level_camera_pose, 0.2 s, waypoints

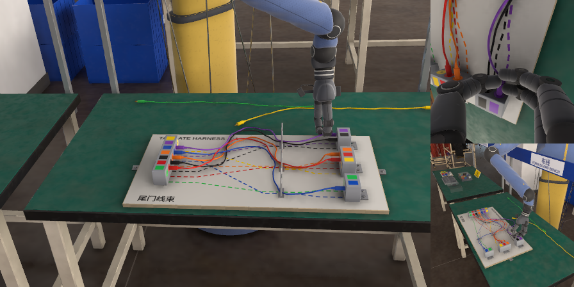R 295 840 1376, 0 93 -37, 4 37 93, 0, tips 0 -12 159, 15 3 158, -15 10 161. Base. Camera 882, -3 52 85, 100 6 0
R574710594500593463504537593000t500500500i500500500m500500500 B500500500

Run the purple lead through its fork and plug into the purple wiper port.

R579708594502593464504536593000t500518487i500487492m500480488 B500500499
